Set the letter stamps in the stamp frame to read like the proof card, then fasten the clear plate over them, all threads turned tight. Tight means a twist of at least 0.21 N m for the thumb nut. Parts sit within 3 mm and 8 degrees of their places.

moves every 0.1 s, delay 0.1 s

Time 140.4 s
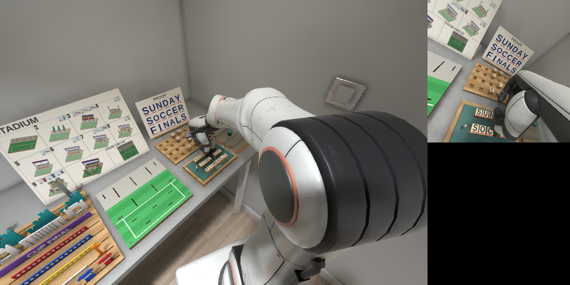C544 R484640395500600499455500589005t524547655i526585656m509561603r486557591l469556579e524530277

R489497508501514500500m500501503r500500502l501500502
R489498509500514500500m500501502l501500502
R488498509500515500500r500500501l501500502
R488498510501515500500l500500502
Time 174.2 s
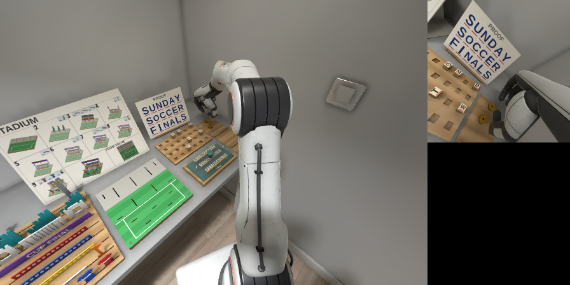C544 R491639454511599511427501568016t524540654i524593656m509562605r486557593l469555584e521548330

R499515516502483500500
R499517509501488501500
R500515504501493501500
R500509500501496500500
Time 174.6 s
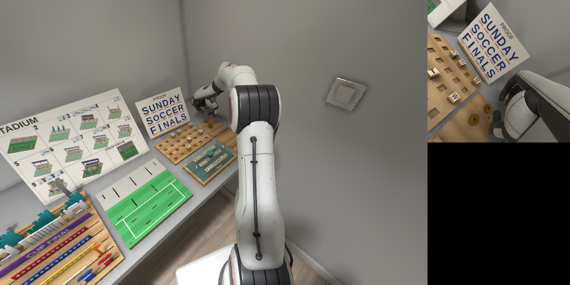C544 R490645460508599514414500551016t524540654i524593656m509562605r486557593l469555584e522556339

hold
R500499499
hold
R500501499
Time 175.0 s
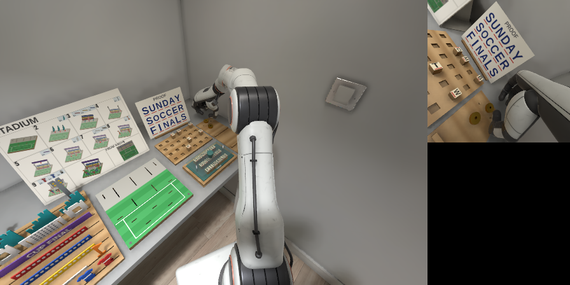C544 R490647461508598515413500549016t524540654i524593656m509562605r486557593l469555584e522556339

R500508498
R499516496
R499520496
R499518498
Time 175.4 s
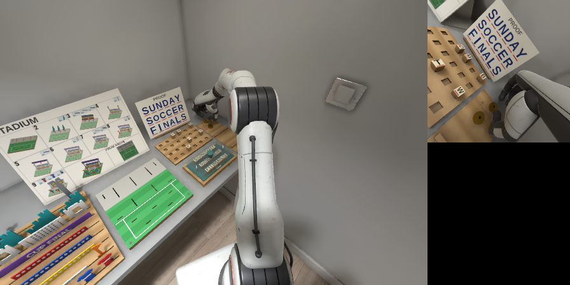C544 R490653460508598515413500549016t524540654i524593656m509562605r486557593l469555584e522557340

R500512499
R500506499
hold
Rt500500501
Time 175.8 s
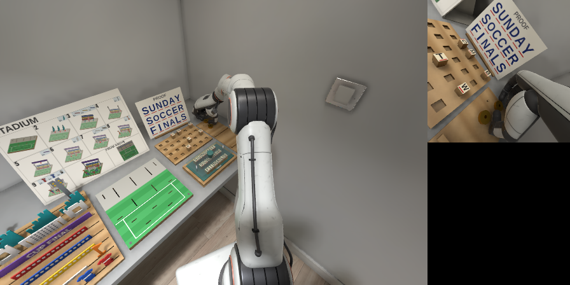C544 R490657460508598515413500549016t524540654i524593656m509562605r486557593l469555584e522558341

Rt500503501i500498501
Rt500505500i500496500
hold
Rt500503500i501495500
Rt500499500i500499500
